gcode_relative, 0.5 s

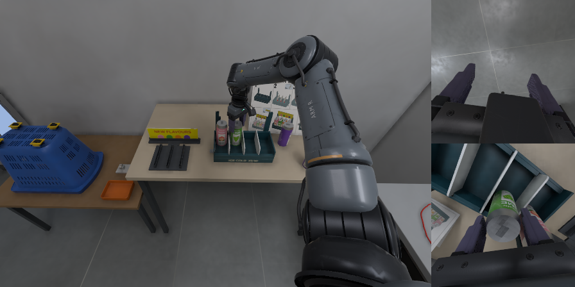R 327 -765 946, 0 0 -100, 47 88 0, 60. L 584 153 746, 0 0 -100, 0 -100 0, 94. Base. Head -70 45. Camera 187 -77 1522, 24 -67 -71, -94 -34 0

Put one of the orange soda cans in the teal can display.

T1 G91 G1 X-0.8 Y-0.6 Z19.0 A0.0 B0.0 C0.0 S61.0
